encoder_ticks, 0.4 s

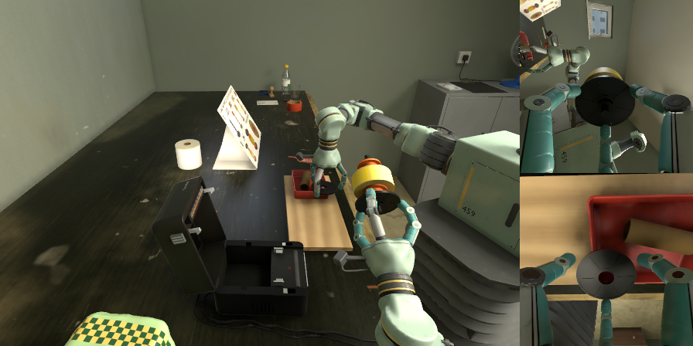R joints 107 88 -94 130 -124 123 -38, 307 -418 883, 0 0 -100, -79 -62 0, 99, tips 0 -58 147, 50 29 147, -50 28 147. L joints 45 17 -29 100 -58 72 -48, 421 -25 1080, -34 -84 42, 60 15 79, 80, tips 0 46 147, 42 -26 146, -42 -26 147. Torso joints 236. Base. Camera 824 402 1456, -28 -83 -48, -94 33 -1
3265,3048,976,3527,634,3451,1614,99,0,-58,147,50,29,147,-50,28,147,2558,2241,1719,3180,1384,2869,1501,80,0,46,147,42,-26,146,-42,-26,147,236,0,0,2048

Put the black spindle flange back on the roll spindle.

3265,3049,976,3527,634,3450,1614,90,0,-52,147,46,26,147,-46,26,147,2557,2239,1720,3181,1385,2868,1500,65,1,19,140,2,-5,131,-3,-6,133,236,0,0,2048
